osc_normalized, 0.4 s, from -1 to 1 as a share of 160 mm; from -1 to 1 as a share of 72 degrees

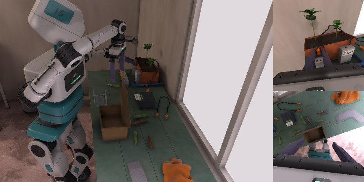R 367 64 431, 0 0 -100, 0 -100 0, 128. L 235 851 123, 89 32 -32, 33 -94 0, 27. Base. Camera 750 -994 1052, -21 81 -54, 96 28 6

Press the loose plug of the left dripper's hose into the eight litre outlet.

[0.000, 0.000, 0.000, 0.000, 0.000, 0.000, -1.00, -0.272, -0.162, 0.187, 0.162, 0.081, -0.115, 0.37, 0.000, 0.000, 0.000]
